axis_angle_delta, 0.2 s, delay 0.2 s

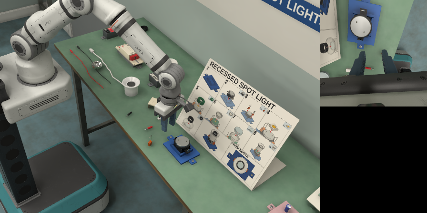R 307 -565 122, 0 -1 -100, -98 -19 0, 33. Camera -342 -1278 1086, 48 56 -67, 78 -62 4

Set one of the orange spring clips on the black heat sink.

position: -4.0 4.7 -2.5; rotation: 0.03 0.04 1.00 10.9
